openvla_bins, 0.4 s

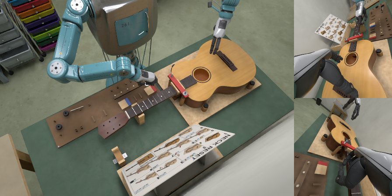R 1 -68 1094, 0 44 90, 100 -7 4, 9, tips 18 30 107, 18 63 108, 7 44 65. L 349 -287 1107, 0 44 90, 23 -87 43, 96, tips 15 12 123, 21 -106 124, 4 -106 125. Base. Camera 1089, 0 -45 -89

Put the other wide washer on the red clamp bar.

194 97 120 129 123 114 0 128 128 128 128 128 128 128 128 128 128 128 128 128 128 128 255 128 128 128 128 128 128 128 128 128 128 128 128
